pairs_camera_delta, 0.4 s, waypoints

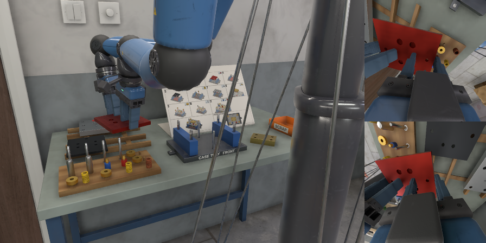R -236 -33 863, 15 98 14, -61 -2 80, 48. L -167 -2 784, -12 88 46, 61 44 -66, 47. Base. Camera 384, -1 -95 -31

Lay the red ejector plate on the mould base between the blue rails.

R: position x=+0 y=+9 z=-78 rotation rx=-1.3 ry=-10.5 rz=-4.6 grip=-1 | L: position x=+5 y=-2 z=-58 rotation rx=+0.9 ry=-10.8 rz=-2.3 grip=-1 | base forward=+0 left=+0 turn_left=+0.0
